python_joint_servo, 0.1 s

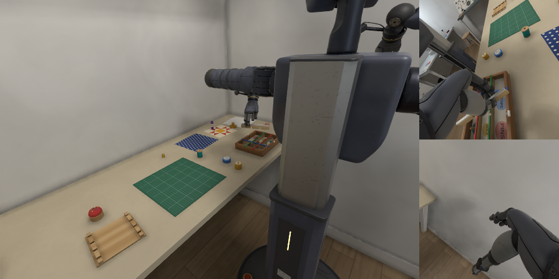R joints 113 32 -83 110 -99 89 -111, 500 -59 402, 0 0 -100, 99 15 0, 96, tips 15 -12 123, 21 106 124, 4 106 125, -13 107 122, -28 104 102. L joints 82 80 -99 95 111 -105 -142, 324 454 116, -5 -2 -100, 92 39 -6, 0, tips 16 -39 125, 24 -55 125, 7 -54 126, -10 -43 56, -22 -42 51. Torso joints 711. Base. Camera -635 -127 542, 66 62 -42, 66 -75 -6
right.servo_j([1.979, 0.567, -1.446, 1.915, -1.735, 1.549, -1.935])
right.gripper.move(0.096)
right.move_thumb(0.015, -0.012, 0.123)
right.move_index(0.021, 0.106, 0.124)
right.move_middle(0.004, 0.106, 0.125)
right.move_ring(-0.013, 0.107, 0.122)
right.move_little(-0.028, 0.104, 0.102)
left.servo_j([1.427, 1.394, -1.732, 1.663, 1.944, -1.833, -2.473])
left.gripper.move(0.000)
left.move_thumb(0.016, -0.039, 0.125)
left.move_index(0.024, -0.055, 0.125)
left.move_middle(0.007, -0.054, 0.126)
left.move_ring(-0.010, -0.043, 0.056)
left.move_little(-0.022, -0.042, 0.051)
torso.move(0.711)
base.move(0.000, 0.000, 0.000)

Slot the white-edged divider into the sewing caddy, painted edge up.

right.servo_j([1.981, 0.566, -1.444, 1.913, -1.732, 1.551, -1.937])
left.servo_j([1.468, 1.296, -1.785, 1.702, 1.874, -1.872, -2.569])
left.move_thumb(0.019, -0.052, 0.120)
left.move_index(0.023, -0.048, 0.123)
left.move_middle(0.006, -0.046, 0.122)
left.move_ring(-0.011, -0.042, 0.057)
left.move_little(-0.022, -0.042, 0.050)
torso.move(0.710)
